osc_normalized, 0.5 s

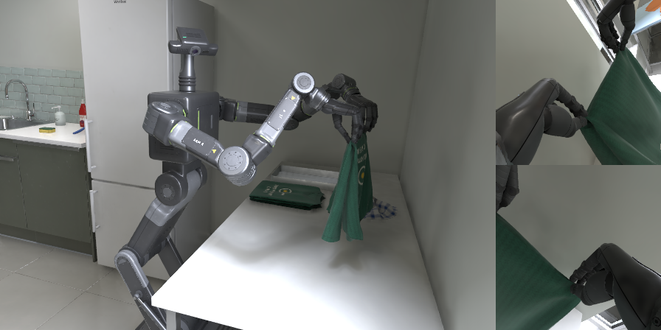R 618 -126 1256, 35 5 -94, 93 13 35, 0, tips 12 35 124, 21 49 125, 3 51 128, -13 47 121, -28 49 109. L 643 80 1255, 21 -28 -94, -58 74 -35, 0, tips 14 -38 125, 22 -49 125, 8 -51 125, -13 -47 122, -28 -49 109. Base. Camera 645 -1245 1450, -29 92 -26, 95 31 4

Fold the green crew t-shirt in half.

[0.048, -0.113, -0.078, 0.019, -0.156, -0.176, 1.00, 0.000, 0.000, 0.000, 0.000, 0.000, 0.000, 0.000, 0.000, 0.000, 0.000, 0.000, 0.000, 0.000, 0.000, 0.000, 0.251, -0.155, -0.075, -0.113, -0.074, -0.143, 1.00, 0.000, 0.000, 0.000, 0.000, 0.000, 0.000, 0.000, 0.000, 0.000, 0.000, 0.000, 0.000, 0.000, 0.000, 0.000, 0.000, 0.000, 0.000]
